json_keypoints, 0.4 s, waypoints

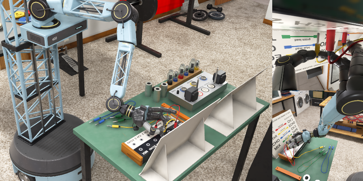R 945 -108 117, 95 22 -20, -22 97 4, 5, tips 0 -16 157, 30 95 176, 0 12 160, -30 94 177. Base. Camera 1485 -1294 1184, -43 71 -55, 83 55 5
{"arm": {"points": [830.9, -134.6, 141.8, 948.0, -119.8, 116.9, 942.6, -95.8, 118.0], "thumb": [0.0, -16.3, 156.7], "index": [30.3, 95.0, 175.8], "middle": [0.0, 11.5, 159.7], "ring": [-30.3, 94.3, 176.6]}, "base": [0.0, 0.0, 0.000]}

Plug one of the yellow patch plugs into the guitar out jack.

{"arm": {"points": [830.3, -134.8, 131.7, 946.9, -117.8, 106.8, 942.5, -98.3, 107.6], "thumb": [0.0, 0.2, 147.2], "index": [30.3, 94.7, 175.9], "middle": [0.0, -15.8, 140.3], "ring": [-30.3, 94.2, 176.6]}}
